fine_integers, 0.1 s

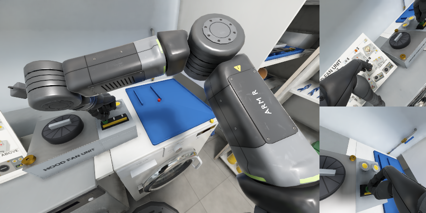R 463 67 137, 0 1 -100, 93 -37 0, 0, tips 15 43 123, 23 50 126, 6 48 124, -10 42 57, -21 41 52. L 331 422 203, 0 0 -100, -100 9 0, 96, tips 15 12 123, 21 -106 124, 4 -106 125, -13 -107 122, -28 -104 102. Base. Head -20 35. Camera 141 -27 446, 69 -28 -67, -34 -94 5
46268,6673,13727,-25923,-17628,-42,0,1522,4331,12335,2296,5027,12552,563,4824,12382,-1018,4186,5689,-2142,4124,5164,33101,42221,20330,21171,-23197,17,9600,1506,1200,12308,2108,-10566,12423,399,-10620,12530,-1252,-10691,12154,-2813,-10437,10222,0,0,0,-3503,6103

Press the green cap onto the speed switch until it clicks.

46146,6679,14077,-25963,-17635,-5,1311,1522,3031,12435,2496,6427,12652,663,6324,12482,-1018,4086,6289,-2142,4024,5564,33161,42186,20386,21180,-23213,37,9600,1506,1200,12308,2108,-10564,12424,399,-10618,12530,-1252,-10691,12154,-2813,-10437,10222,3,-13,-4,-3498,6103
